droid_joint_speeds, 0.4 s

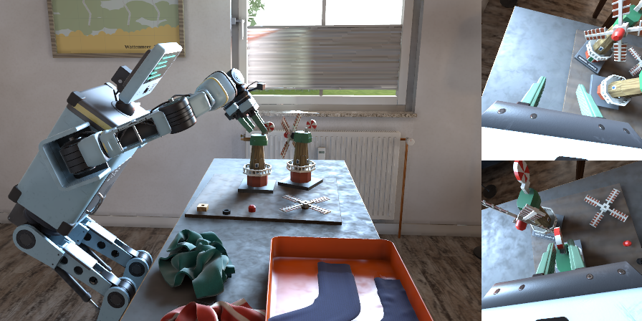R joints 148 -4 -84 60 -106 91 65, 658 56 240, 57 -4 -82, -5 -100 1, 24. L joints 135 56 -73 114 -108 87 53, 594 269 202, 64 -4 -77, -5 -100 0, 60. Torso joints 251. Base. Camera 730 -1661 573, -9 96 -26, 100 9 -1

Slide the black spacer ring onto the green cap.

[0.19, -0.03, 0.11, -0.03, 0.11, 0.17, -0.02, 0.78, 0.00, 0.00, 0.00, 0.00, 0.00, 0.00, 0.00, 0.45, 0.000, 0.000, 0.000, 0.000]
